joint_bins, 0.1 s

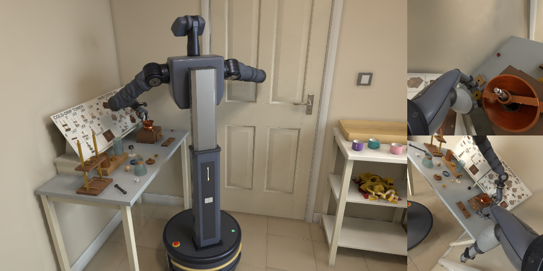R joints 61 60 -71 133 82 -58 -11, 360 -110 1047, 0 0 -100, 18 98 0, 96, tips 15 -12 123, 21 106 124, 4 106 125, -13 107 122, -28 104 102. L joints 40 44 -52 76 74 -47 -24, 593 261 872, -2 -1 -100, -76 65 1, 17, tips 14 -29 124, 24 -61 126, 6 -62 125, -10 -43 56, -22 -42 51. Torso joints 806. Base. Camera -1477 403 1541, 89 -26 -36, -29 -96 -3

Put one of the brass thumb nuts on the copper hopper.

128 128 128 128 128 128 128 255 128 128 128 128 128 128 128 128 128 128 128 128 128 128 128 128 127 128 127 128 129 127 5 128 128 128 128 128 128 128 128 128 128 128 128 128 128 128 128 128 128 128
